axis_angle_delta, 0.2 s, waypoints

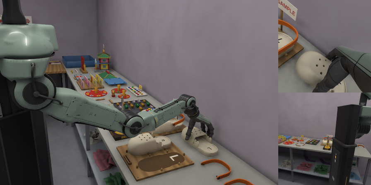R 362 764 49, 0 -1 -100, 46 89 -1, 115, tips 20 -13 147, 27 120 151, 6 126 150, -17 127 145. Base. Camera 689 -320 667, -53 78 -33, 82 57 4

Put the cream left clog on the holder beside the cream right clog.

position: -0.1 -0.1 -1.5; rotation: 0.68 0.32 0.66 0.8; thumb: 0.0 0.0 0.0; index: 0.1 0.7 -0.2; middle: 0.0 -0.1 0.0; ring: 0.0 -0.1 0.0
base: 0.0 0.0 0.0
